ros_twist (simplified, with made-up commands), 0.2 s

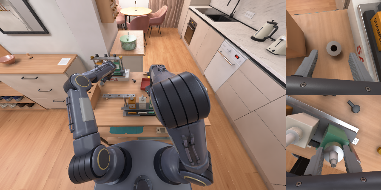R 431 -73 151, 1 -1 -100, 49 -87 1, 35. L 677 365 63, 13 56 -82, 97 -23 0, 58. Base. Head 0 53. Camera 48 1 683, 60 0 -80, 0 -100 0

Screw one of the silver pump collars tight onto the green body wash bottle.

right_twist: {linear: {x: 0.000, y: -0.001, z: -0.002}, angular: {x: 0.02, y: 0.00, z: -2.05}}
right_gripper: {position: 0.000}
left_twist: {linear: {x: 0.000, y: 0.000, z: 0.000}, angular: {x: 0.00, y: 0.00, z: 0.00}}
left_gripper: {position: 0.058}
cmd_vel: {linear: {x: 0.000, y: 0.000}, angular: {z: 0.00}}
head: {pan: 0.00, tilt: 0.00}
